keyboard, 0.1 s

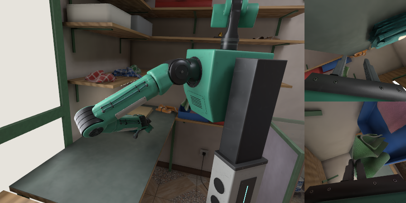R 385 369 1507, -54 47 70, 30 88 -37, 8. L -6 495 1084, 19 48 86, -74 -50 45, 46. Base. Camera 1387, 1 28 96, 100 -5 0

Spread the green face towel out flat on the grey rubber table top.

R> a7 r2 s18 k1 e2 l1 x1
